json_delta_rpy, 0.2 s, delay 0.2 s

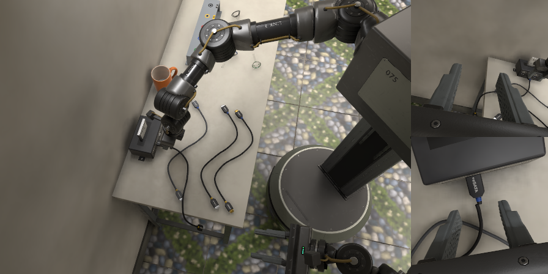R 637 -406 73, 19 -18 -97, -71 -70 0, 47. L 612 83 372, 68 -66 -32, -69 -72 2, 44. Camera 746 110 1203, -19 -37 -91, -85 52 -3

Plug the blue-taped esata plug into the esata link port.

{"right": {"position": {"x": -8.0, "y": 8.4, "z": 8.5}, "grip": 0.45}}
